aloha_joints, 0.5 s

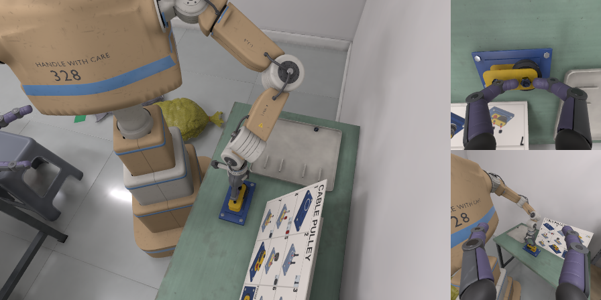R joints 37 47 -12 121 -61 39 159, 301 -116 522, -13 99 -7, 99 13 0, 126, tips 0 -74 146, 0 74 147. L joints 47 46 -80 94 -69 -30 99, 301 315 54, 0 0 -100, -86 51 0, 21, tips 0 19 130, 0 -19 130. Torso joints 623. Base. Camera 735 254 993, -54 4 -84, 20 98 -8
[0.825, 0.802, -1.392, 1.647, -1.196, -0.521, 1.736, 0.17, 0.000, 0.019, 0.130, 0.000, -0.019, 0.130, 0.645, 0.825, -0.205, 2.119, -1.057, 0.689, 2.784, 1.00, 0.000, -0.074, 0.146, 0.000, 0.074, 0.147, 0.623, 0.000, 0.000, 0.000]

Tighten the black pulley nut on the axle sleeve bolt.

[0.753, 0.791, -1.280, 1.639, -1.246, -0.570, 2.313, 0.08, 0.000, 0.014, 0.129, 0.000, -0.011, 0.128, 0.644, 0.825, -0.205, 2.120, -1.057, 0.689, 2.784, 1.00, 0.000, -0.074, 0.146, 0.000, 0.074, 0.147, 0.623, 0.000, 0.000, 0.000]
